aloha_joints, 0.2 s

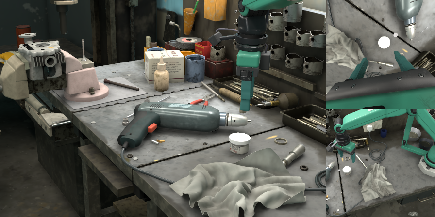R joints 57 40 71 69 -57, 312 -476 147, 0 0 -100, 0 -100 0, 76. Camera 230 610 561, 23 -90 -38, -97 -25 0
[0.990, 0.699, 1.239, 1.203, -0.990, 0.69]

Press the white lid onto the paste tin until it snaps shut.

[0.989, 0.691, 1.241, 1.210, -0.989, 0.69]
